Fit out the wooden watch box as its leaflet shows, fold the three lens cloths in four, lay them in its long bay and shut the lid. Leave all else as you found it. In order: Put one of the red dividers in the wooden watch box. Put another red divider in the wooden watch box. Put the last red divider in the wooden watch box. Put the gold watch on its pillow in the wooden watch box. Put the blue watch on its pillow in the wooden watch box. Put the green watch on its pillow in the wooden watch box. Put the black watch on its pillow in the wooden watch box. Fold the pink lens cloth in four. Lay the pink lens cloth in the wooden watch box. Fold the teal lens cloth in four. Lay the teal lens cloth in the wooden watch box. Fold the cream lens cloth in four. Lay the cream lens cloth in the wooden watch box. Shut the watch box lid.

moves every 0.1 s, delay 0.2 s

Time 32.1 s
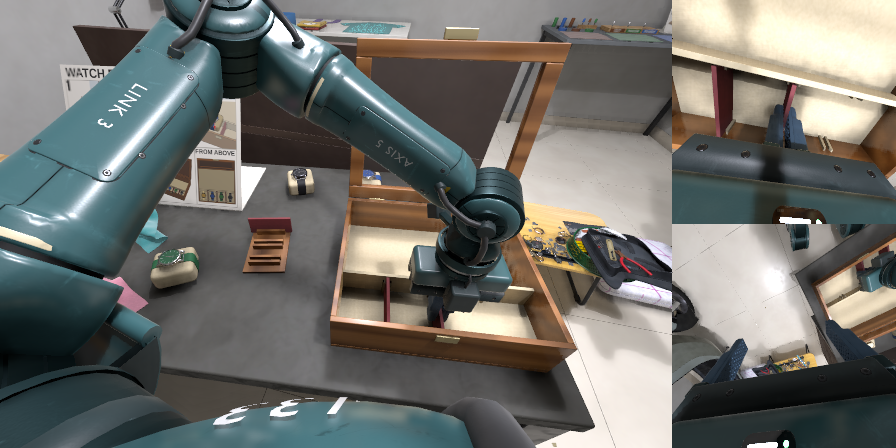C542 R603519281500600500409500541110e609482208 L538599307500600500599500489009e474511327 E525543

hold
L500489500
L499477500
L497468502500501500500
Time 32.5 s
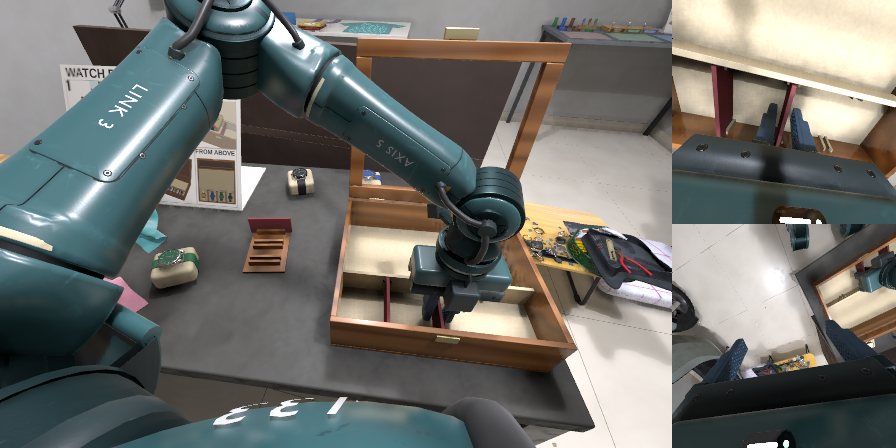C542 R603519281500600500409500541110e609482208 L538599307500600500599500489020e474511327 E525543

L492466505500504500505
L484473510500508500500
L476484515500512500500
L471492519500515500497
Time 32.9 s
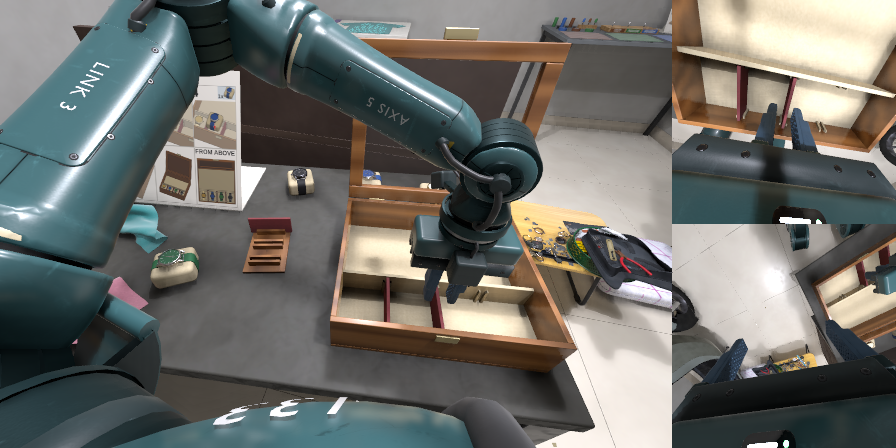C542 R603519281500600500409500541110e609482208 L536585308500600500599500485024e469506326 E525543

L468495521500517500500
L467497521500517500500
L466497521500517501500
L466497520500517501500e463504499
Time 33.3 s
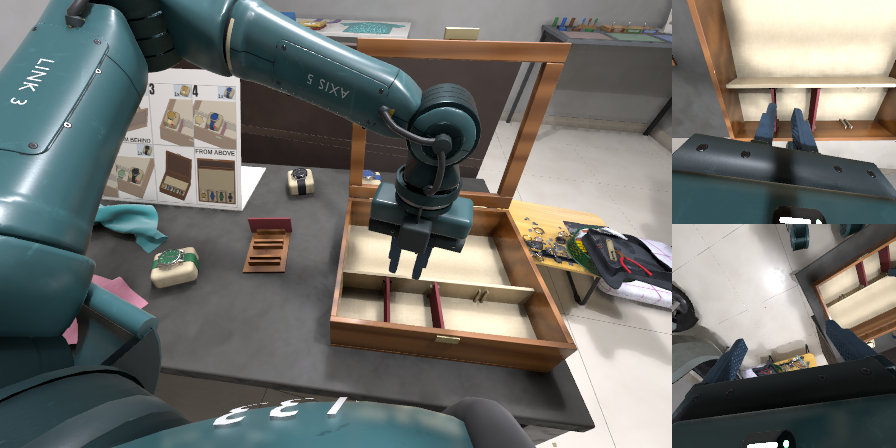C542 R603519281500600500409500541110e609482208 L523582316500600500593500463022e454505328 E525543

L467497521500517500500e463504497
L467497521500518500500
L466497521501518500500
L467497521501517500500
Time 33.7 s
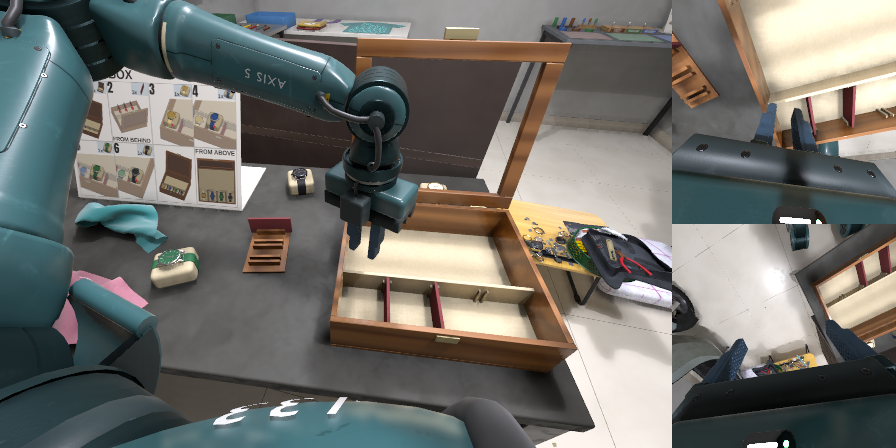C542 R603519281500600500409500541110e609482208 L509580325500600499581499441022e438508328 E525543

L468497522500517500500
L469499522500517501500
L470502523500517501500
L471504523500517500500
